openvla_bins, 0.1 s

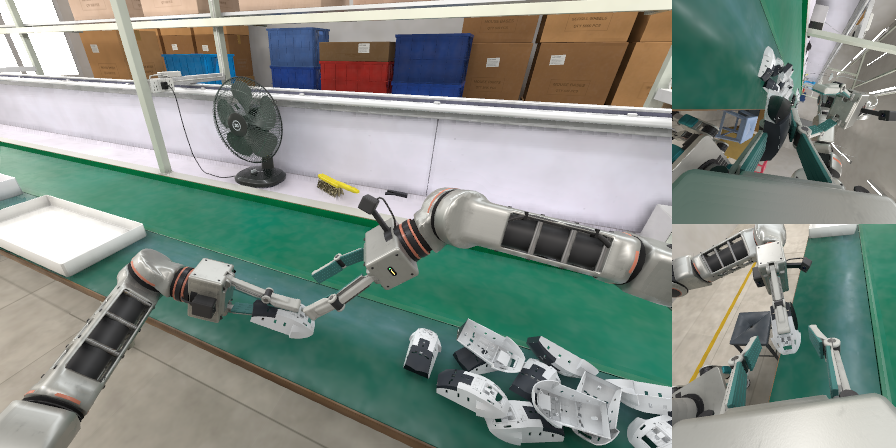R -31 120 551, -79 50 36, 8 -49 87, 82. L -87 161 577, 97 25 5, 24 -84 -48, 14. Camera 582, 0 -87 -49

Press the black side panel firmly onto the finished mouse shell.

125 130 130 128 127 128 145 128 128 128 128 128 128 0
